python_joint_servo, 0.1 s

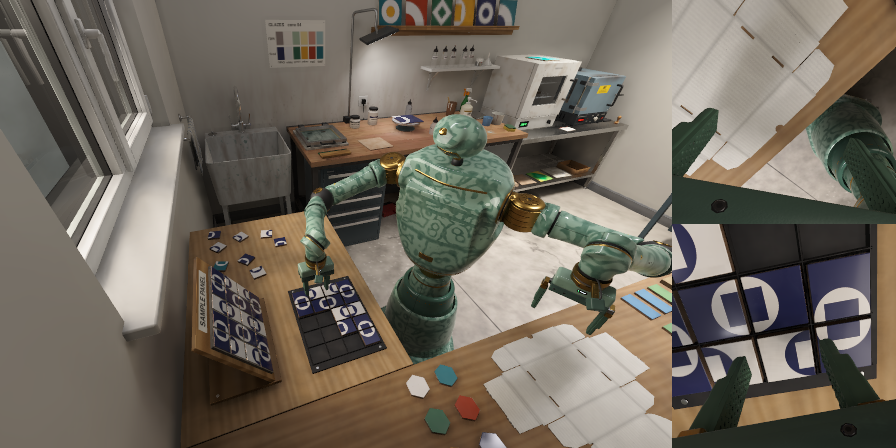R joints 78 33 -67 81 111 -119 22, 566 -211 48, 0 0 -100, 88 -47 0, 61. L joints 95 89 -62 121 159 -143 90, 346 425 229, 0 0 -100, 0 -100 0, 110. Torso joints 293. Base. Camera 1080 282 847, -63 -51 -59, -64 77 2
right.servo_j([1.354, 0.579, -1.177, 1.421, 1.940, -2.083, 0.384])
right.gripper.move(0.061)
left.servo_j([1.661, 1.554, -1.088, 2.118, 2.772, -2.492, 1.578])
left.gripper.move(0.110)
torso.move(0.293)
base.move(0.000, 0.000, 0.000)

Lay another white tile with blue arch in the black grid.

right.servo_j([1.316, 0.743, -1.154, 1.572, 1.986, -2.086, 0.331])
left.servo_j([1.661, 1.554, -1.088, 2.119, 2.773, -2.493, 1.579])
